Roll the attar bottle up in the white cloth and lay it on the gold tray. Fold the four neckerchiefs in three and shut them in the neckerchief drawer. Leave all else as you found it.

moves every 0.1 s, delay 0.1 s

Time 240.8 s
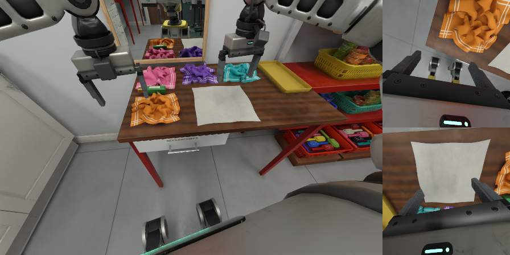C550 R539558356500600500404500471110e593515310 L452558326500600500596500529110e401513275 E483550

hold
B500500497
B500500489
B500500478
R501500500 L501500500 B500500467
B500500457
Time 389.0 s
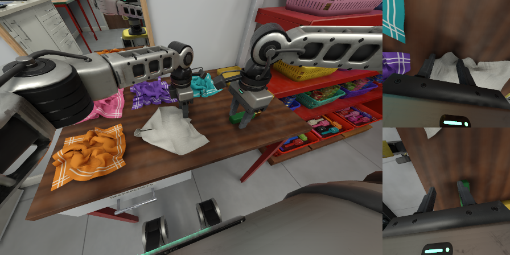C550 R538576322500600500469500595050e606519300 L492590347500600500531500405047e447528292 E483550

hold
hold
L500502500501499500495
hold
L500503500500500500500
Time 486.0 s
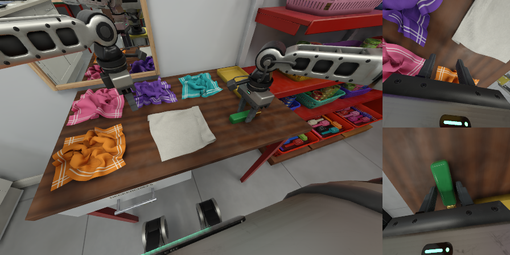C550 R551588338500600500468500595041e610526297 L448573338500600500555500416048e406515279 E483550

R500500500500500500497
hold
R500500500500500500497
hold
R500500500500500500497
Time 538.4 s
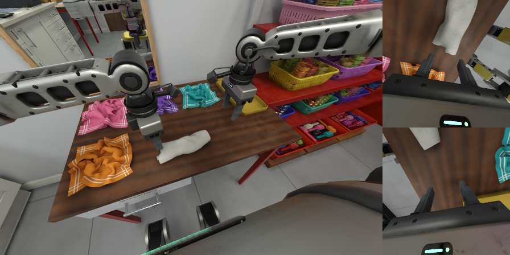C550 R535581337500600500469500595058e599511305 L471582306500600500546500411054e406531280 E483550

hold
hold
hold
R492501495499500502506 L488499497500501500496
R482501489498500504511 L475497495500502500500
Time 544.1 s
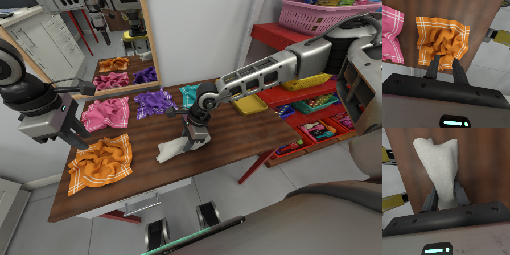C550 R493603315467594489469500595036e577521320 L427574300500600500532500405030e378527247 E483550

R500501500500500500497
R500500500500500500497
R500500500500500500497
R500500500500500500497
R500501500500500500497
R500501500500500500497
R500501499500500500497
hold
R500501500
hold
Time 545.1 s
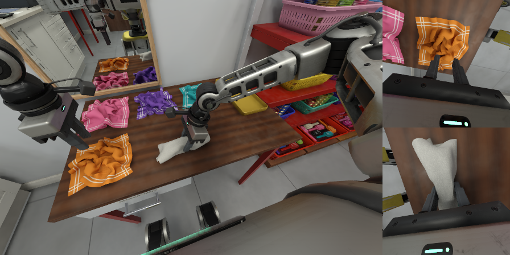C550 R493603315467594489469500595036e577521320 L427574300500600500532500405030e378527247 E483550

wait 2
R500492500
R501483501
R501475502500500500497
R502472503500500500497
R502472503500500500497
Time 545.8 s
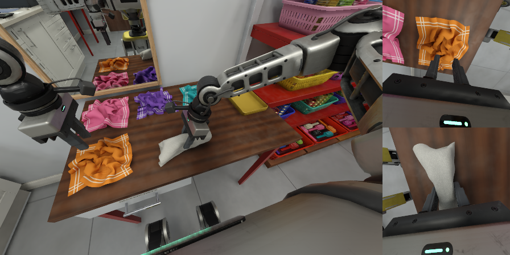C550 R494597315467594489469500595035e578518319 L427574300500600500532500405030e378527247 E483550

R502476503500500500497
R503482504500500500497e505490496
R504487506500501500497
R507491508500503500497
R510492510500505500497
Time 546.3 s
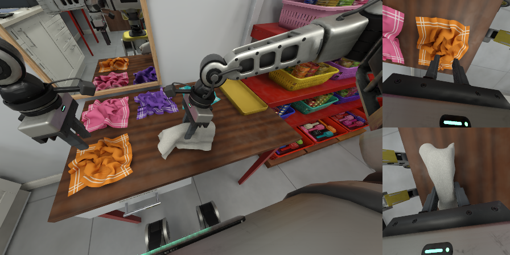C550 R495586317467594490470500595035e582513317 L427574300500600500532500405030e378527247 E483550

R513493513500508499500
R515493516501511499500
R519494519501513499500
R521494520500514499500
R523494522500515499500
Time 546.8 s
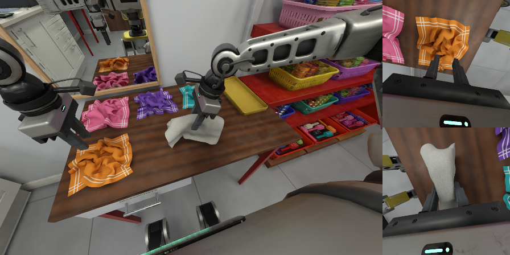C550 R502582325467594495485500599035e589512313 L427574300500600500532500405030e378527247 E483550

R525495523500517499500
R526496525500518499500e516498488
R527496526500519499500e515498488
R528495527501519500500e515501488
R529496528501519500500e514503489
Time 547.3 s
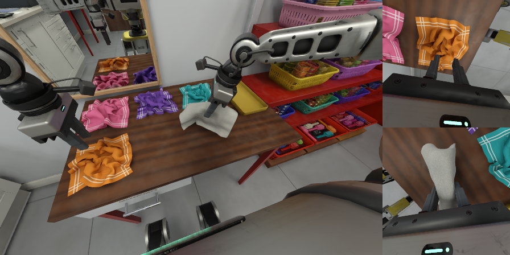C550 R516579337469595505517500599035e598512307 L427573300500600500532500405030e378527247 E483550

R529497529500520500500e512502490
R529497528500519501500
R529497528501518501500
R528498528501518501500
R527499528500517501500
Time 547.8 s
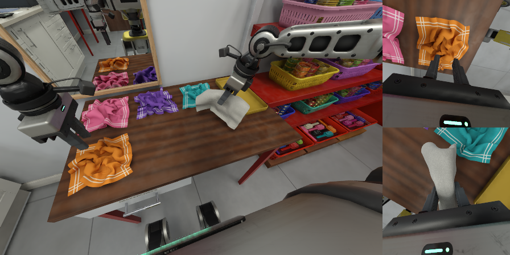C550 R533578354472594518553500585035e605515300 L427573300500600500532500405030e378527247 E483550

R526499527500515501497
R525500527500514500497
R525500527500514500500
R525502529500514500497e496498504
R527504530500514500497e494498506
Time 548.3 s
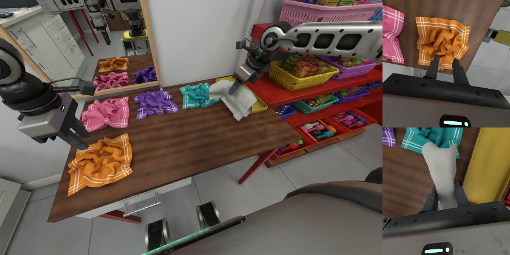C550 R547578369477594524574501567035e605515301 L427573300500600500532500405030e378527247 E483550

R527506532500513500497
R527508532500513500500
R527507532500513500500
R526507531501513499500
R524507530501512499500
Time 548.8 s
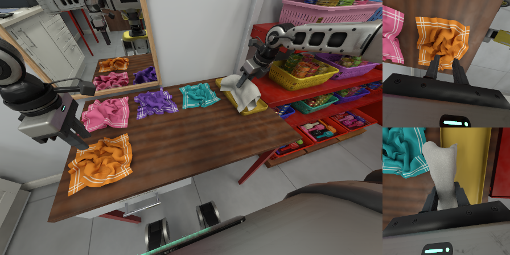C550 R561582385483594528588501547035e600517306 L427574300500600500532500405030e378527247 E483550

R522507528501510499500
R520506524501509500500
R516504519501508500500
R509502511
R503500504501501500500
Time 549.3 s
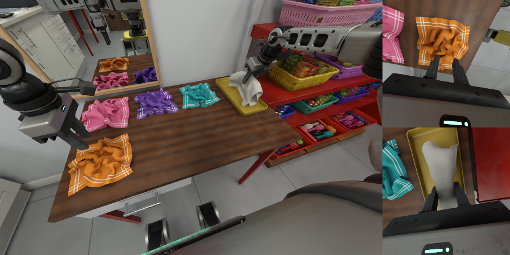C550 R571585397489594532595501532035e594520311 L427574300500600500532500405030e378527247 E483550

R500499500
hold
hold
hold
hold
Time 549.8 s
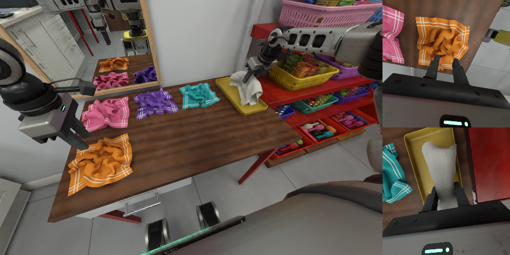C550 R572585398489594533595500531035e594520311 L427574300500600500532500405030e378527247 E483550

hold
hold
hold
hold
hold
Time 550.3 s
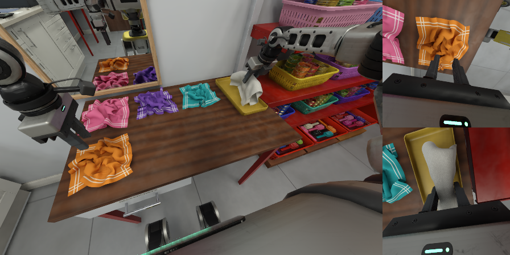C550 R572585398489594533595500531035e594520311 L427574300500600500532500405030e378527247 E483550

hold
hold
hold
hold
R507497504502500494500
R513496507504500488500
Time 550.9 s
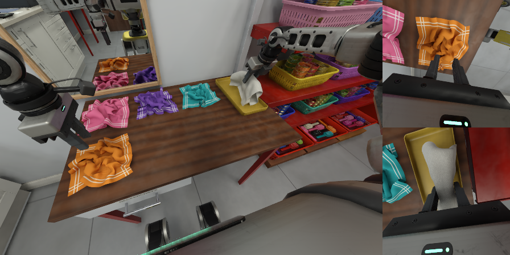C550 R572585398490594533595500531035e594520311 L427574300500600500532500405030e378527247 E483550

R510498506504500487500
R504503502504501489500
R499509500503501491500
R496513499502500494500
R494514498501500497500
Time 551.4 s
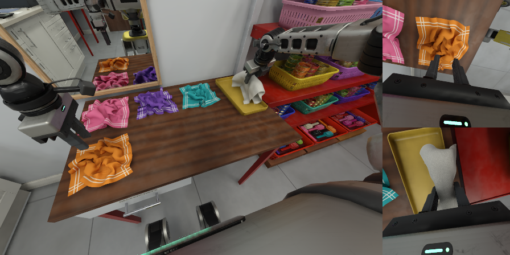C550 R575587400509592539593478530035e592518312 L427574300500600500532500405030e378527247 E483550

R493513497
R491512497500500501500
R490512496
R490510497499500502500
R492507497
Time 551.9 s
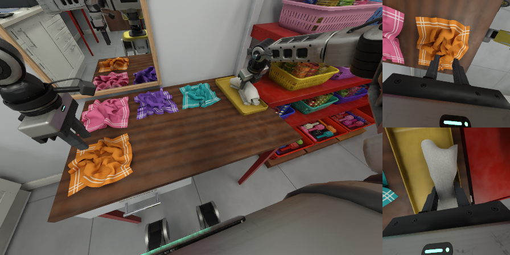C550 R571594399509592539593478530035e590520313 L427574300500600500532500405030e378527247 E483550

R495504498500500501500
hold
hold
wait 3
R500498500
hold
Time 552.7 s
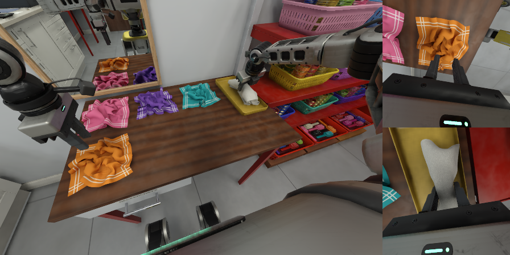C550 R569596398508592539593479530035e590521314 L427574300500600500532500405030e378527247 E483550

hold
hold
hold
R497502499499500503500
R493505498498500506500
R491508497498500508500
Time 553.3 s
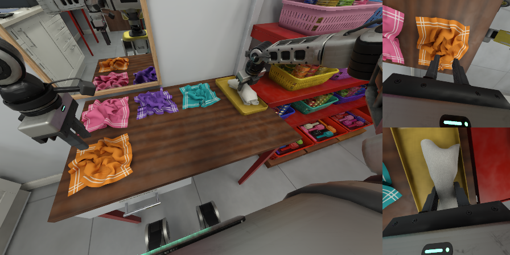C550 R568596398505592538594482530035e590521314 L427574300500600500532500405030e378527247 E483550

R490509497498500508500
R491509497497500508500
R492508498498500507500
R494507498498500506500
R496506498498500505500
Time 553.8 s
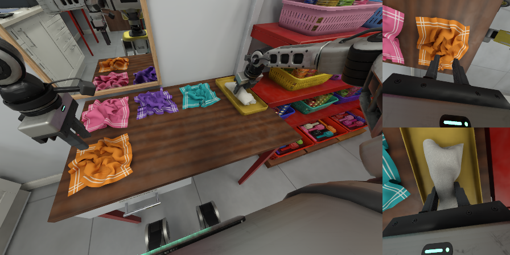C550 R563600397493594534595496531035e590525314 L427574300500600500532500405030e378527247 E483550

R498504499
hold
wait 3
R500501499
R502495500501499498500
R504488501502500495500
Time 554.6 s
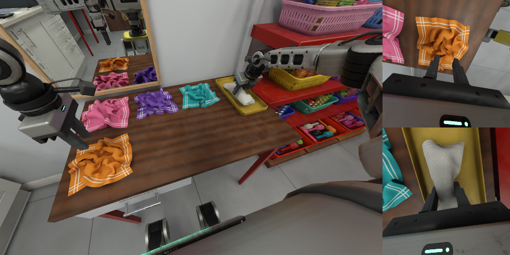C550 R563601396489594533595500531035e590526314 L427574300500600500532500405030e378527247 E483550

R505480502502500493500
R506477502502500492500
R507479502503500492500
R508482502503500490500
R511484504502501488500
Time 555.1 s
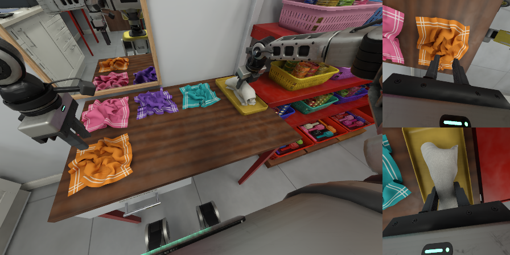C550 R566591397502593537594486531035e591521313 L427574300500600500532500405030e378527247 E483550

R512484505501501486500
R515486505500501484500e491499505
R515487505500502484500e489499506
R513490504500502485500
R510490504500502488500
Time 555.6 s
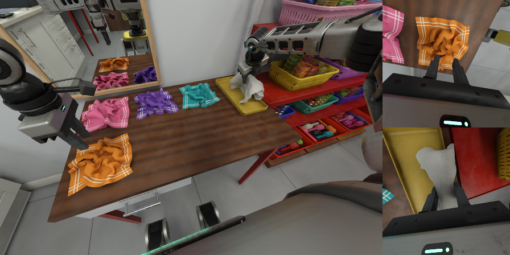C550 R573584400527589537588461528035e587518315 L427574300500600500532500405030e378527247 E483550

R506494502500501493500
hold
hold
hold
hold
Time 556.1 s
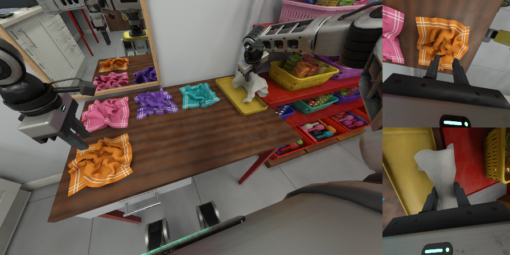C550 R575582401536586537584453527035e584516316 L427574300500600500532500405030e378527247 E483550

hold
R499500499
hold
R500500500
hold
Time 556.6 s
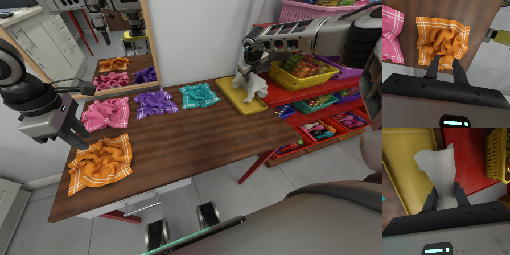C550 R575582400535586537584453527035e584516316 L427574300500600500532500405030e378527247 E483550

hold
hold
hold
hold
hold
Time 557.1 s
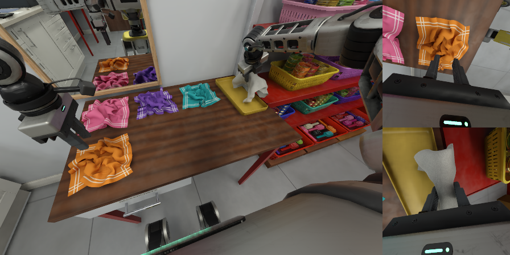C550 R575582400535586537584453527035e584516316 L427574300500600500532500405030e378527247 E483550

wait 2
R499505499
R498510499
R497512499e501511501
R495509498501500501500
R492507496501499502500
R488504496502499503500
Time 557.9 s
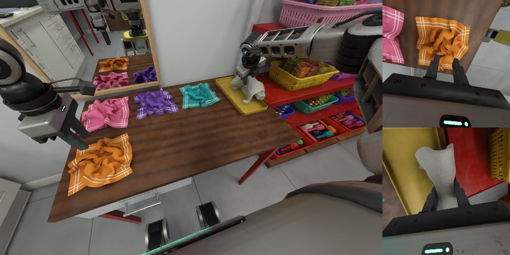C550 R574587400535586537584454527035e584519316 L427573300500600500532500405030e378527247 E483550

R487505496501499503500
R487507496501499504500
R487508496500499505500
R487508496500499506500
R488507496500499507500
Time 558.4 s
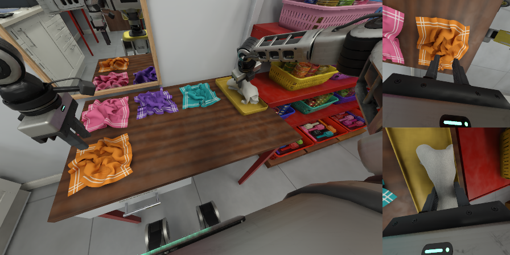C550 R567590398529587539587459528035e585520316 L427573300500600500532500405030e378527247 E483550

R491506497500499506500
R495503498
R498501499500500501500
hold
hold
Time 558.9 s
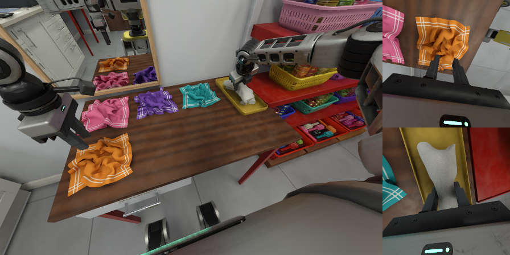C550 R563593396521589540589466529035e587522315 L427573300500600500532500405030e378527247 E483550

hold
hold
R501500500
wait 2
R500499500
hold
R500500500500500501500
R497504499499500506500
R495508499498499512500
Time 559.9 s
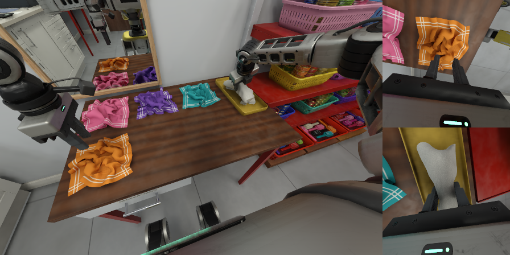C550 R563593396521590540590467529035e587522315 L427573300500600500532500405030e378527247 E483550

R496510499498499515500
R497511499498500515500
R500510500497500513500
R502509501497500511500
R504508501498500508500
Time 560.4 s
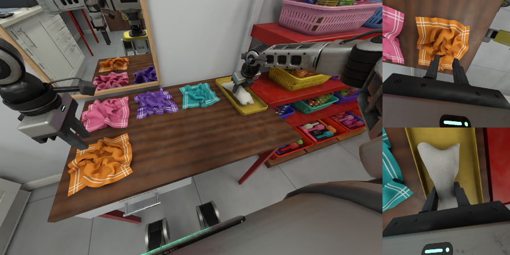C550 R562599396496594535595492531035e591527313 L427573300500600500532500405030e378527247 E483550

R504507501498500506500
hold
hold
R500501500
hold
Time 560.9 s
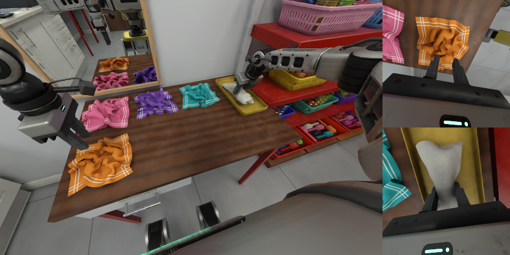C550 R563601396490594533595500531035e592529313 L427573300500600500532500405030e378527247 E483550

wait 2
R500501500500500501511
hold
R500501500500500500500
hold
R500500501500500500514
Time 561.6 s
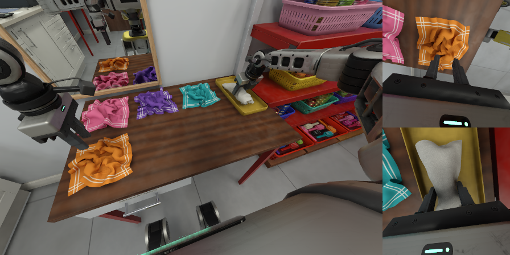C550 R563601396489594533595500531046e592529313 L427573300500600500532500405030e378527247 E483550

R500500501
R500499500
R500494498
R501487497
R502478495
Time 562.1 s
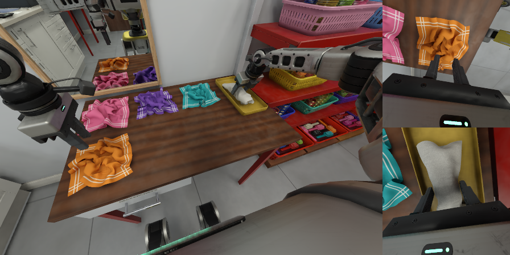C550 R563600396489594533595500531060e592529313 L427573300500600500532500405030e378527247 E483550

R502471492500499500500
R499468489500497499500
R496469485500495498500
R490471480501490496500
R487474478501487495500
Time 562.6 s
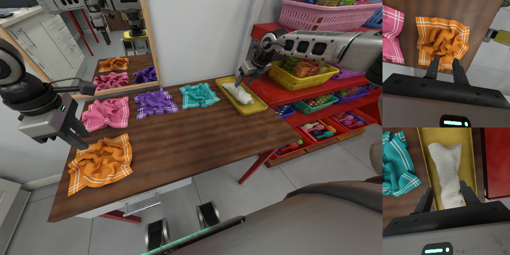C550 R563584390489594533593498536060e598523308 L427573300500600500532500405030e378527247 E483550

R490484485501491497500
hold
hold
hold
R498501500500500500497 L506501506502497500500
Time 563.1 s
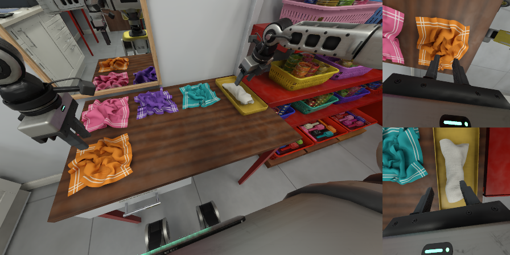C550 R559579385489594533589494546060e602520305 L427573300500600500532500405030e378527247 E483550

R496502500499501500497 L512501512504493499496
R494503501499502501497 L516502516505490498500
R494502501500502501500 L517501518506488497493
R494502501500502501497e496496503 L518501519506487496500
R494502501500502501500 L519501520507486496497
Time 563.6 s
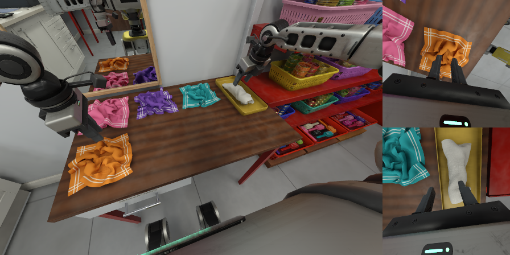C550 R557580385489594533590495544051e600520306 L434574307503600509546506412023e380528252 E483550

R493502501500503501497 L520502521507485495500
R492503501500503501500 L522501521507484495497e508499514
R492503501500503501497 L522501522507484494500
R493503501499503501500 L522501524508484494497
R492503501499503501497 L522502524507484493500
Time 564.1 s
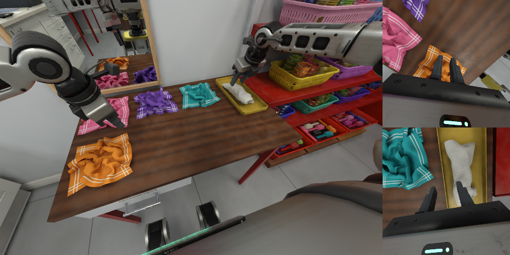C550 R553581386489594533592497539045e598519308 L445574318508597522570511430014e385528260 E483550

R492504501500503501500 L523502524507484493497
R492504501500502501497 L524502525506485493500
R492504501500502501500 L524503525506485493500
R491503501500502501497 L523503525506486493500
R491503501500502501500 L523502525505488493500
